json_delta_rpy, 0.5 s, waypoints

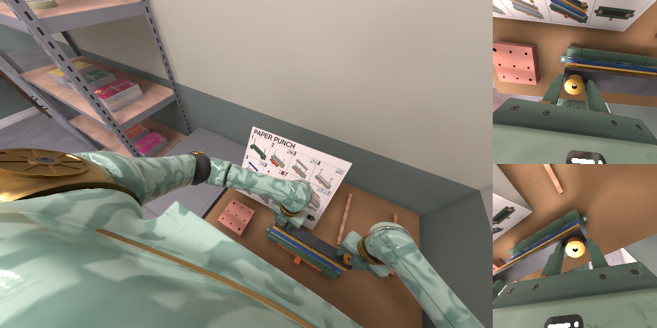R 329 -195 174, 0 -1 -100, -28 -96 1, 44. L 330 38 173, 0 0 -100, -11 -99 0, 43. Base. Camera 77 40 788, 53 33 -78, 53 -85 0

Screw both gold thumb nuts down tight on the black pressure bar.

{"right": {"position": {"x": 0.6, "y": -0.2, "z": 0.2}, "rotation": {"roll": 0.1, "pitch": 0.2, "yaw": -5.3}, "grip": 0.24}, "left": {"position": {"x": 0.0, "y": 0.5, "z": 0.1}, "rotation": {"roll": -0.3, "pitch": -0.2, "yaw": -5.8}, "grip": 0.24}}
